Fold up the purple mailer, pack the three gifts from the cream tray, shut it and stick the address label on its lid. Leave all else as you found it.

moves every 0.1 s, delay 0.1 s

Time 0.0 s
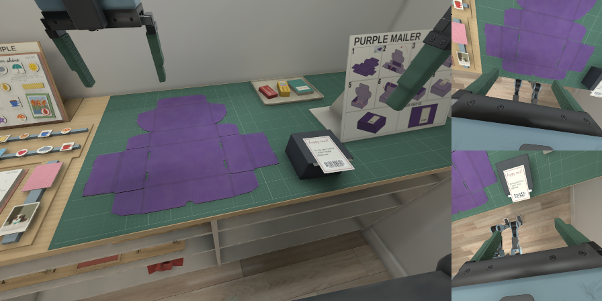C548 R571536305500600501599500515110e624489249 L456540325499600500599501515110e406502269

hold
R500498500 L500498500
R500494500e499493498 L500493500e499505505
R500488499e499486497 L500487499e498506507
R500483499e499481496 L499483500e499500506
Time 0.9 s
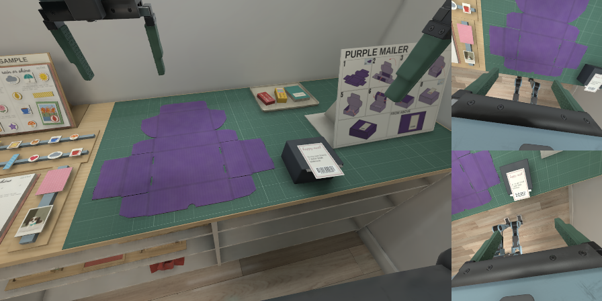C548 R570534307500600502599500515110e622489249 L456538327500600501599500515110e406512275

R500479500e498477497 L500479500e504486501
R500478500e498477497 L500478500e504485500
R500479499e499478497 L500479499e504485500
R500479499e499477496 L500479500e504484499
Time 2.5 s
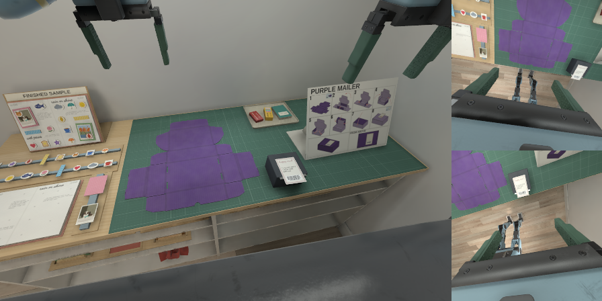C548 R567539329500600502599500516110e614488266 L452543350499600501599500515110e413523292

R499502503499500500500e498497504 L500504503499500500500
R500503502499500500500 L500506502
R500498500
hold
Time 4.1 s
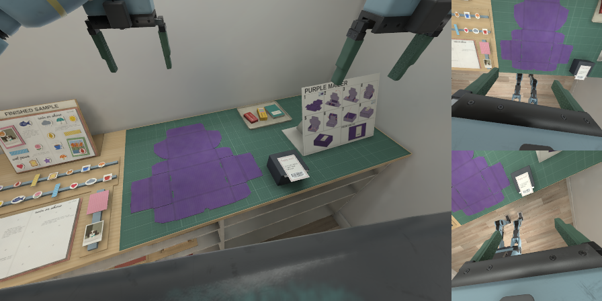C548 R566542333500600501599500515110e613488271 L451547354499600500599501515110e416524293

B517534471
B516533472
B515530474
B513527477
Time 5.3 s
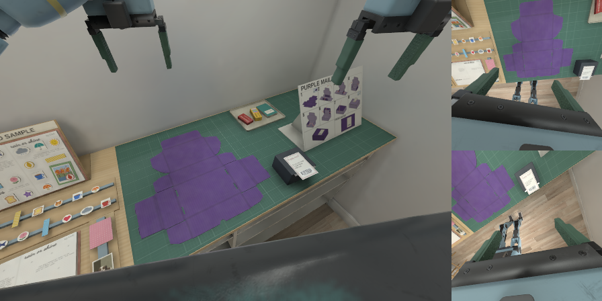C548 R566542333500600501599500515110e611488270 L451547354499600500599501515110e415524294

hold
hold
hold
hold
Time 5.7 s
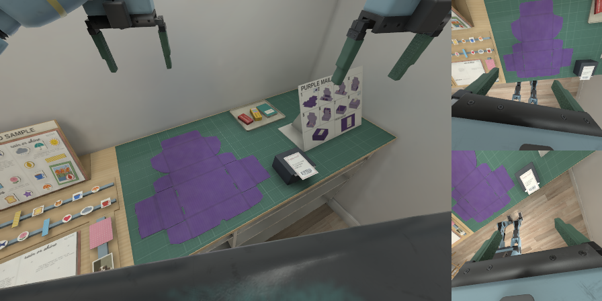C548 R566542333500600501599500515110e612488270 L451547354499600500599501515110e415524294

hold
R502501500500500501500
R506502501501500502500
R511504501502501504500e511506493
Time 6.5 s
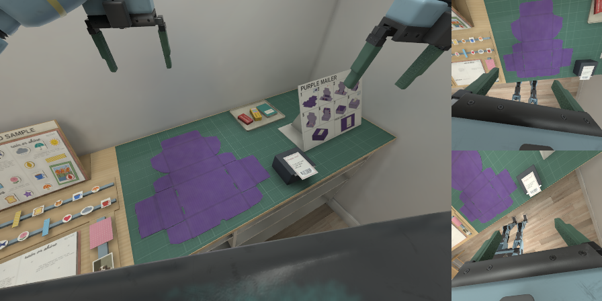C548 R574546334489599505598510515110e619492266 L451547354499600500599501515110e415524294

R519523499504499514500e529529482
R514527499505498516500e529535483
R507529499506497517500e528540484
R499531498506495517500e525544488
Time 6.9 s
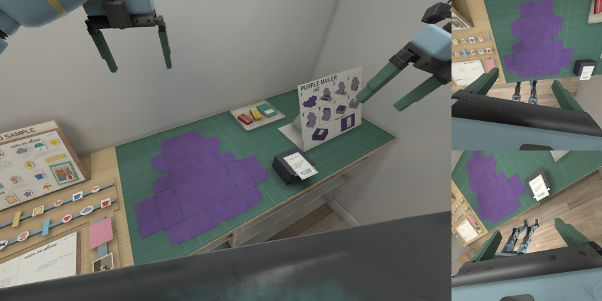C548 R582557333467594511593531518110e632505258 L451547354499600500599501515110e415524294

R490531498506494517500e521547493 L500500500
R482530499507493517500e517548496
R474528499507492517500e512547501
R468524498507492516500e507546505
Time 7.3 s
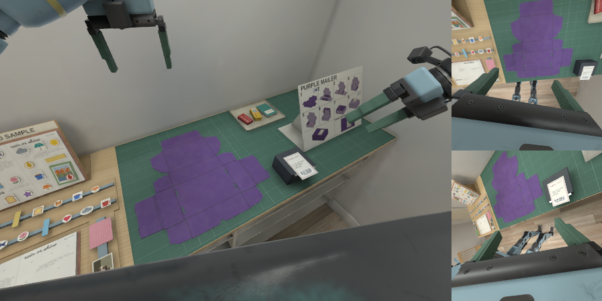C548 R577571332442580516580551531110e642526254 L451547354499600500599501515110e415524294

R464519498507492515500e504543506
R463515497507491514500
R464511496506492512500e498533509
R468507496506493510500e497524509
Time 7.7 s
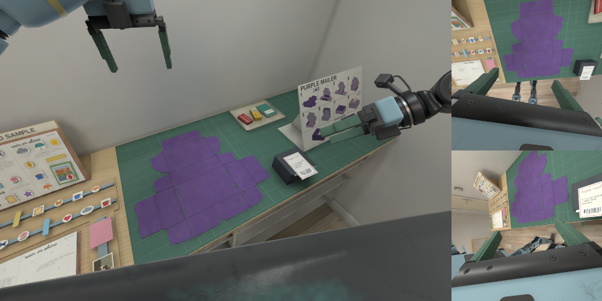C548 R559580331423562514560564548110e643549258 L451546353499600500599501515110e415524294

R473503496505494509500e497517508
R480499497504496506500
R487504497501498504500
hold
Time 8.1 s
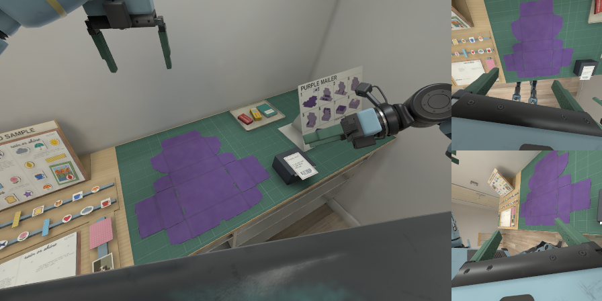C548 R550581329416553512550567555110e642555261 L451547353499600500599501515110e415524294

R499500500
hold
hold
R488514497505491494460 L506521497504508498460e482507496
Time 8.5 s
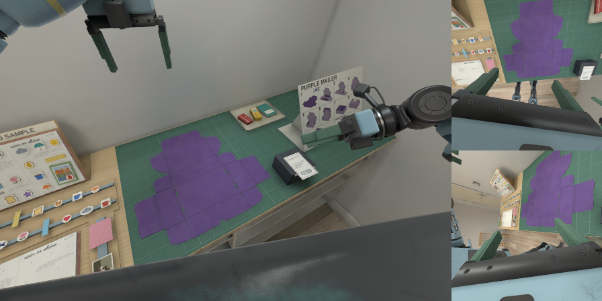C548 R549581329416553512550567555110e642556261 L451547353499600500599501515110e415524294

R476528494511482487460 L512544492507517497460e466515492
R467536494514478483460e473543539 L514558489508521496460e464526492
R464539494515476482460e468536542 L516562488509523494460e468535493
R464541494516474481460 L518563487510525494468
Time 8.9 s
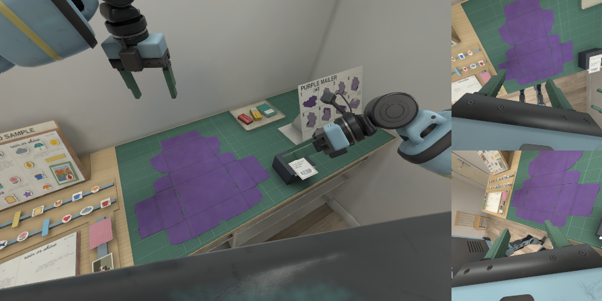C548 R539593327426567500543547577070e635570272 L457566350505599510599496490074e404530291

R466542494516474481460 L518565487510525494500
R466540495516475481460 L518563487510524494500
R466540495516475481460 L518563486509524494500
R466540496516475481460 L519563486510524495500
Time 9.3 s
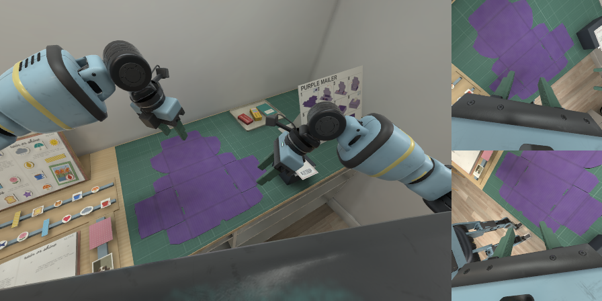C548 R523612324450586493517517597045e617582289 L465594344519596520588492453050e394548288

R466540497516475481463 L519563487510524495500
R466540497516474482500 L518563486510524494500
R466540498516475482500 L518563486510524494500
R469541499514478483500 L516562487509521495500e501533488
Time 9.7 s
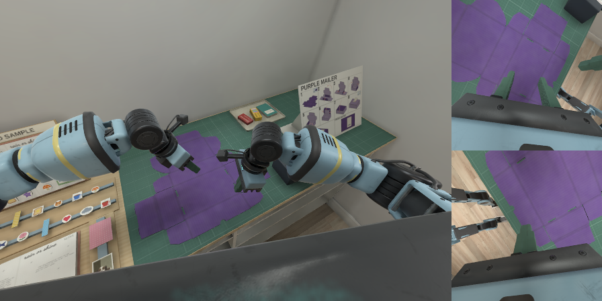C548 R506632322482598503474492596000e590589303 L474626337537590523560496420050e390571281

R474541499512481486500 L513559490507517496500
R485538500507489492500 L508549494505511498500
R495531500503496498500 L503538498
R500518500 L501520500
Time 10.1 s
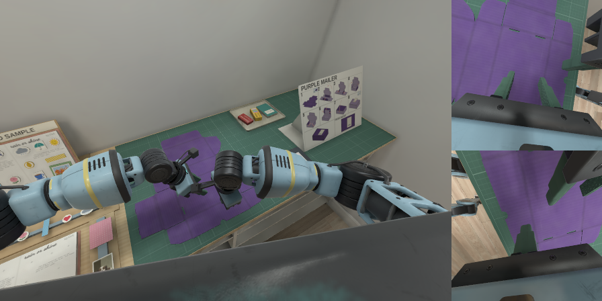C548 R498647322494599512455487588000e578593305 L478646334545587522545500411050e392580278

L500506500500500500500
hold
hold
R501514499493501497500
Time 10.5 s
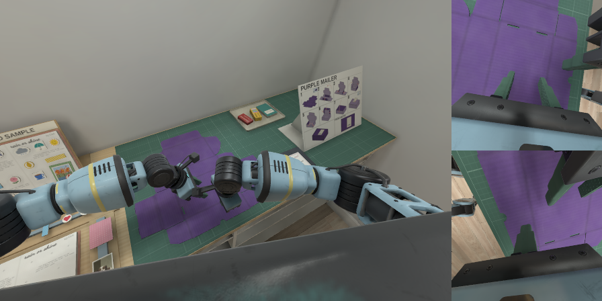C548 R498650322494599513455486588000e578594304 L478649334545587523545500411050e393583277

R502526500488501494500
R502526501491500495500
R500518500496500498500
R500510499
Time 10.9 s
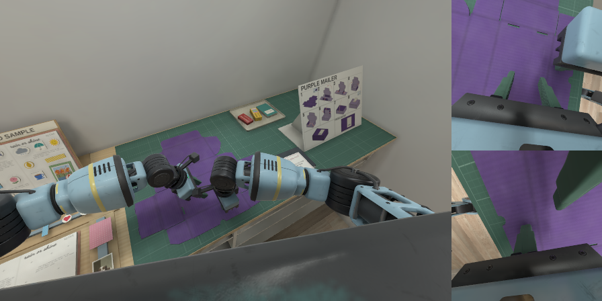C548 R499660322500600500455500589000e573596303 L478649334545587523545500411050e393583277

hold
hold
hold
R506505491
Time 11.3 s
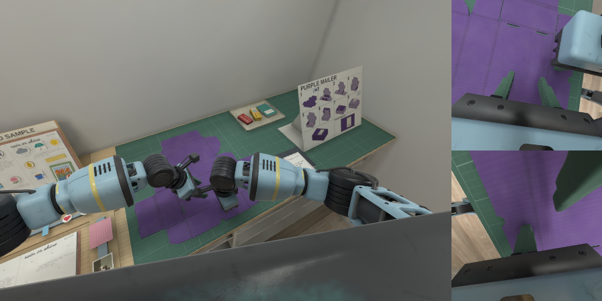C548 R499660322500600500455500589000e573596304 L478649334545587522545500411050e393583277

R512504483
R517505477
R518505477e519502494
R517505478
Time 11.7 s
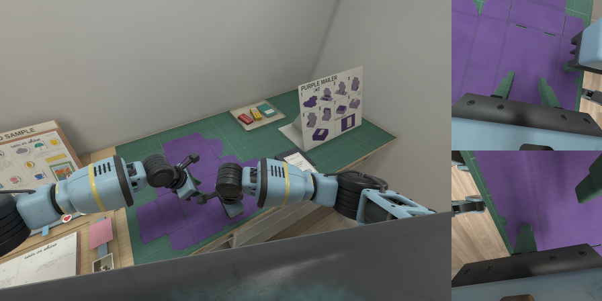C548 R503659316500600501455499589000e578597302 L478649334545587523545500411050e393583277

R515504480
R510502486
R505500493
R502500498
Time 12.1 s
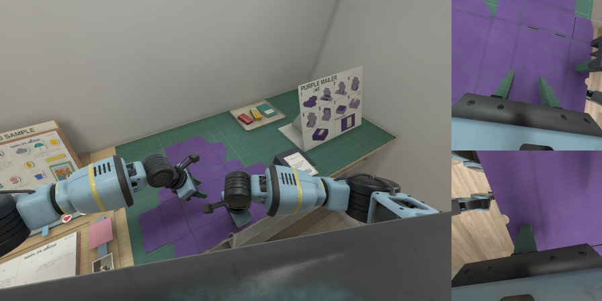C548 R508659310500600500455500589000e584598300 L478649334545587523545500411050e393583277

hold
hold
hold
R499495500 L496515502
R499492498 L493528504
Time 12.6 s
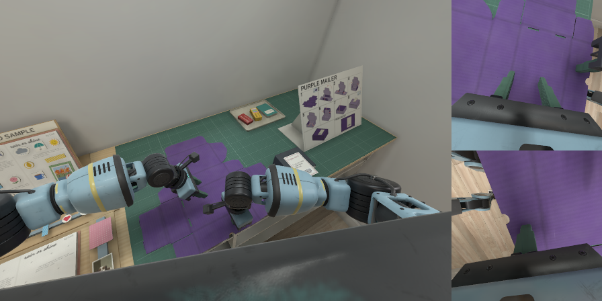C548 R508659309500600500455500589000e584597300 L477651334545587523545500411050e393584277

R505493485 L495529503
R513496472 L498521501
R516502469 L500511499
R513508474
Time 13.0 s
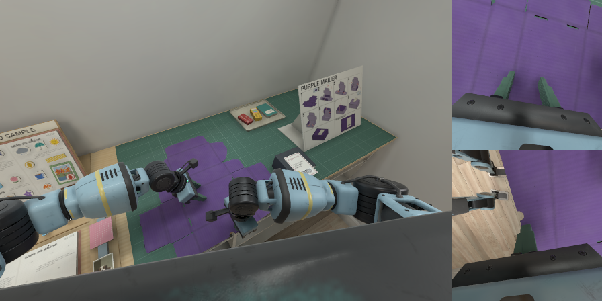C548 R512657300500600500455500589000e589599298 L476658336545586523545501411049e395587277

R507515487
R501519497
R499513504 L500510498
R497504506
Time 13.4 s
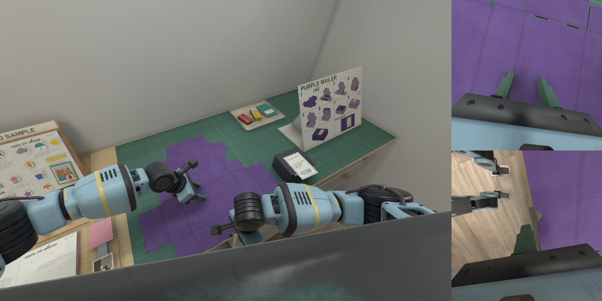C548 R514663296500600500455500589000e591601295 L476658336546586523545501411049e395587276

R496500508
R496499508
R498499506
R499500503
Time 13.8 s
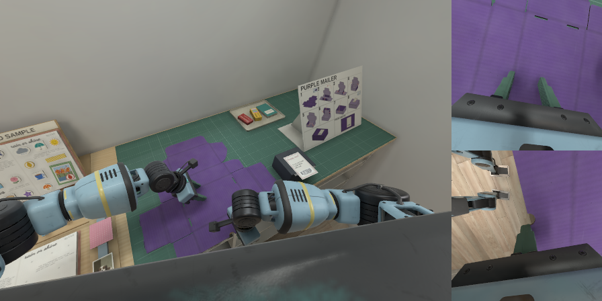C548 R513663299500600500455500589000e589601296 L476658336546586523545501411049e395587276

hold
hold
R499498503 L500509498
R499495503 L500507498
R499489504501500501500
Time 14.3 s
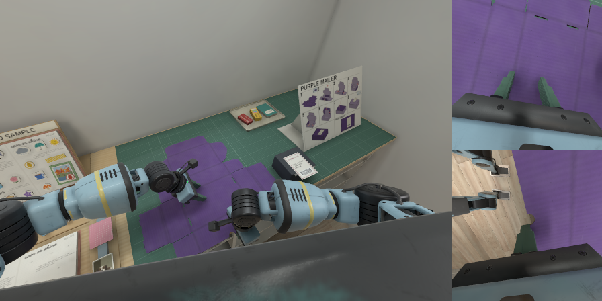C548 R512663299500600500455501589000e589601296 L476658336545586523545501411049e395587276

R498483505503500501500
R496479508505500502500
R494477512507500504500
R492475517509500505500
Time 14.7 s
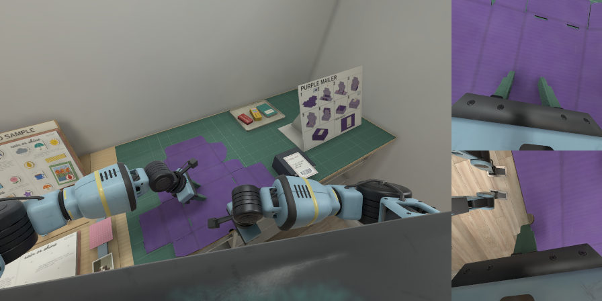C548 R511655301498600506455494589000e590598297 L476658336545586523545500411049e395587276

R489476521510500506500
R487480525508500508500
R486485527505499509500
R486491528501499509500
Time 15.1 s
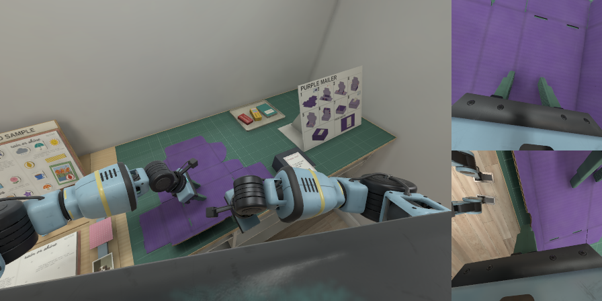C548 R507646311487598516456480587000e590595300 L476658336545586523545501411049e395587276

R486497528498499509500
R487503527497499508500
R489508524496499506500
R491513519496499502500
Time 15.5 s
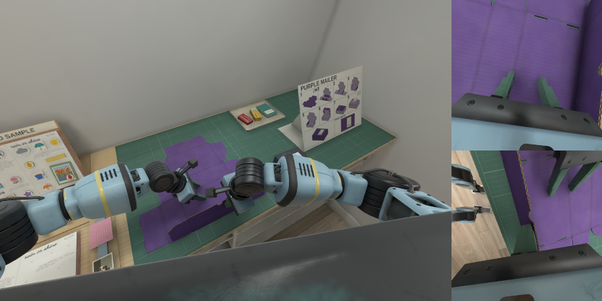C548 R502647320477597512456479587000e590594301 L476658336545586524545501411049e395587276

R493517515496500499500
R496519511496500498500
R498519508497500498500
R499519506498500498500
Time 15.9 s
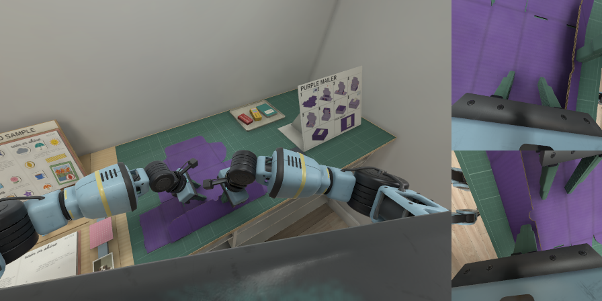C548 R499652326477597505455485588000e585595303 L476658336545586524545501411049e395587277

R500518505
R502505500502501498500
R506491493506501498500e508495501
R512482480508501497500
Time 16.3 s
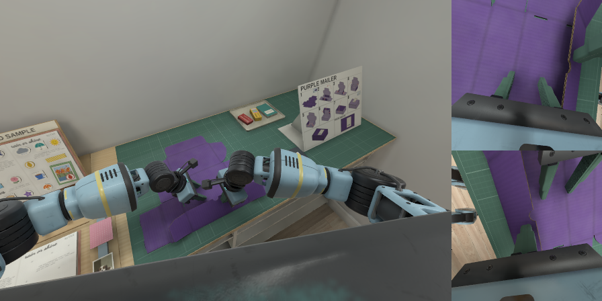C548 R499651325479597508456484588000e585595302 L476658336545586524545501411049e395587276

R519481468509502495500
R526491461510502496500
R533502463512502499500
R542510480510502500500
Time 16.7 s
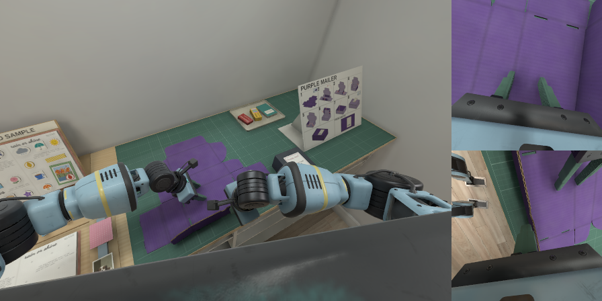C548 R510646310484595526457470585000e596594297 L476658336545586524545501411049e395587276

R547513500506501501500
R549515515503501501500
R547515521502500501500
R541513521
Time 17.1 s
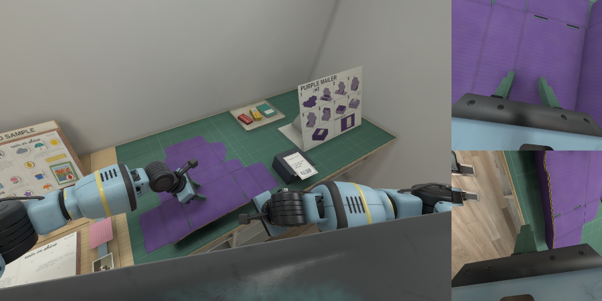C548 R529651313484593532458464584000e611590289 L476658336545586524545501411049e395587276

R532510516501500500500
R518506509
R506502503
hold
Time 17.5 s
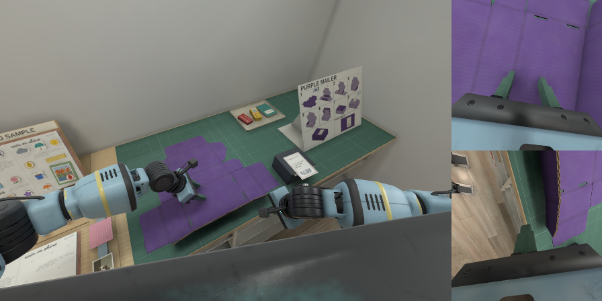C548 R541655318483593534458463583000e622584283 L476658336545586524545501411049e395587276

hold
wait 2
R495503517496499498500
R491505534493498497500
R488503537493499497500e477498527
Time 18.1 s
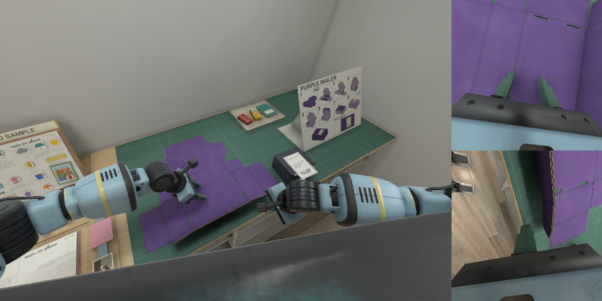C548 R539655324485594530457466584000e620584285 L476658336545586524545501411049e395587276

R487501531494500496500
R481500526495500497500
R474500522496500498500
R469500514
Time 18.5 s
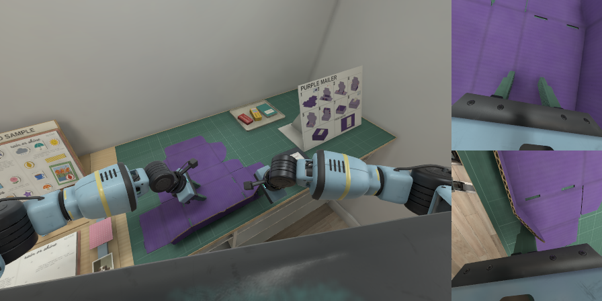C548 R532656336489597521455476586000e609584296 L476658336545586524545501411049e395587276

R466500506
R467500496
R469500488
R476501481
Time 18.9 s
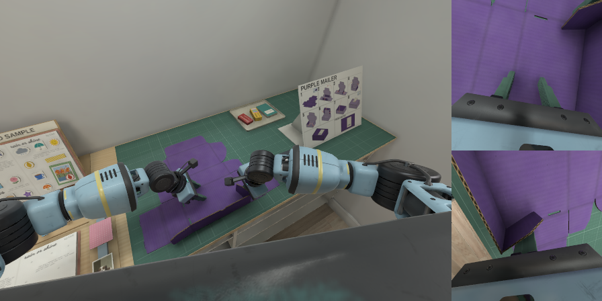C548 R518656337489597520455477586000e596587302 L476658336545586524545501411049e395587276

R484501477
R493501479
R499501483
R502501490
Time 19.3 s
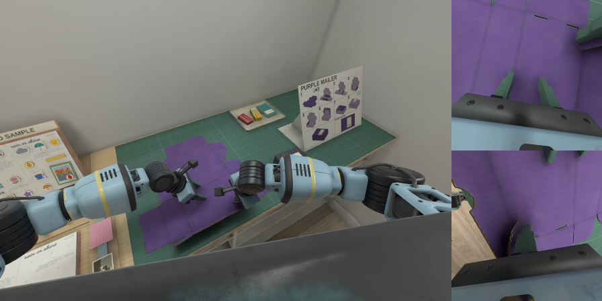C548 R512656327489597520455477586000e592591302 L476658336545586524545501411049e395587276

R501500499
R501495518499502500500
R503490536499507501500
R508488544498519504500
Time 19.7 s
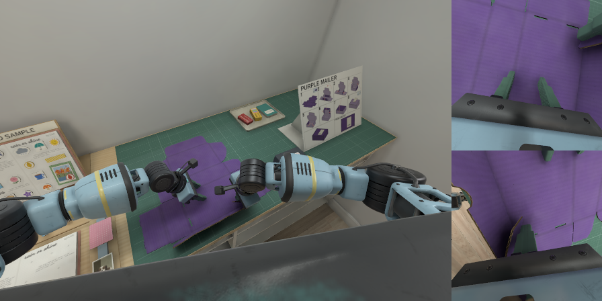C548 R513654334490597520460477589000e592589303 L476658336545586524545501411049e395587276

R514489543496531507500
R515493540496537508500e500497501
R512498539496538509500
R508501538497538510500
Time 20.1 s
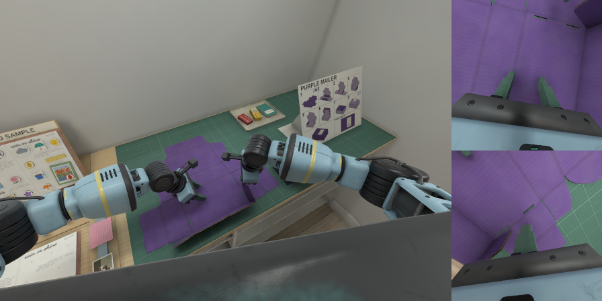C548 R518651350489597520504480598000e592588304 L476658336545586524545501411049e395587276

R507505536497538510500
R507506536498538510500
R507506535498538510500
R506506535498536510500
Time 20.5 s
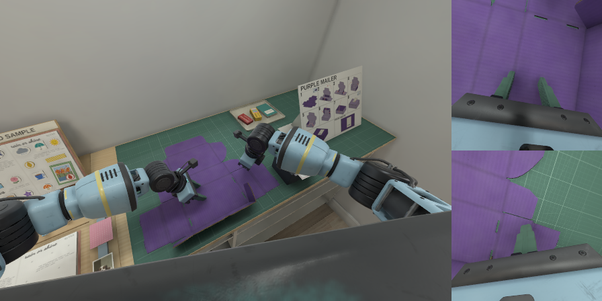C548 R522653366487597523561490579000e588591304 L476658336545586524545501411049e395587276

R505508532498533509500
R503515521498522506500
R498519508500510503500
R491514498501504501500
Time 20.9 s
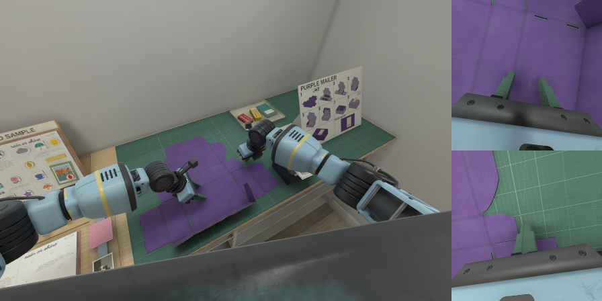C548 R524658377486596525588500548000e580593304 L476658336545586524545501411049e395587276

R485505494
R488501495
Re500498502
hold
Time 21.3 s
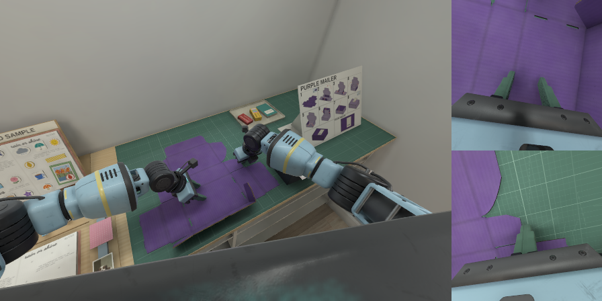C548 R520660375487596526589499546000e577595304 L476658336545586524545501411049e395587276

hold
R496500498
R496498498
R496495498
R496491498
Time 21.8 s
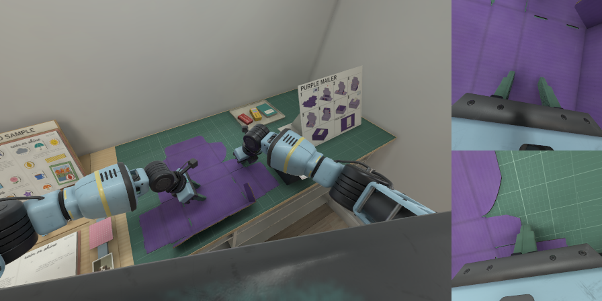C548 R520660375487596527589499546000e578594304 L476658336545586523545501411049e395587276

R494488497
R492486497
R489484495
R485482493499499501500
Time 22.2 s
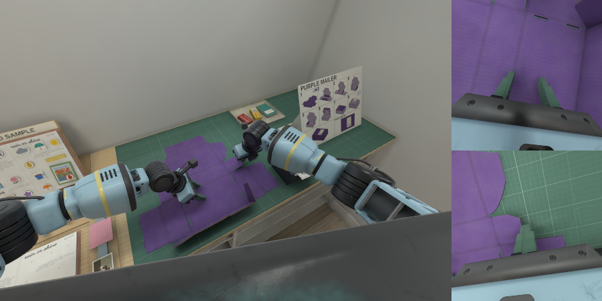C548 R519655375487596527589499545000e578593305 L476658336545586523545501411049e395587276

R479484490498498502500
R474488487497497504500
R470496485496497507500 L501507498
R470504486496497508500
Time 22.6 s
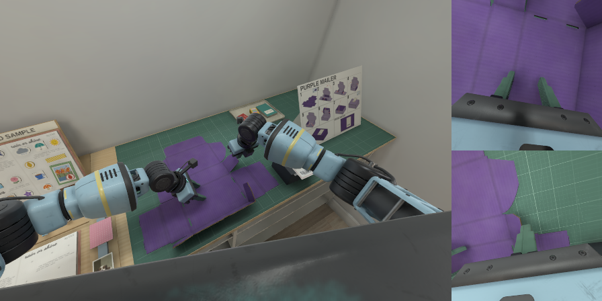C548 R512647372485596525588502547000e577592307 L475658336545586524545501411049e394587276

R473505488496497509500
R476508489495497509500
R479513491495496509500
R482516493495497508500
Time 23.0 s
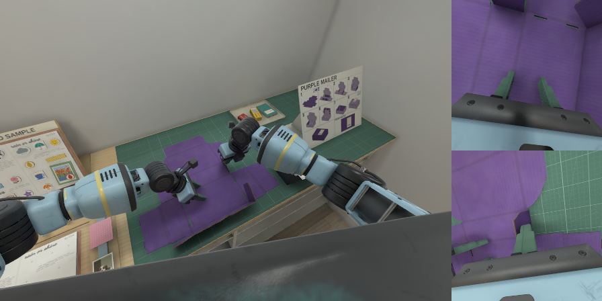C548 R500649366472594518585516550000e573595305 L476658336545586523545501411049e395587276

R486517495496497508500
R489516496497497508500
R495512498
R499506498498500501500
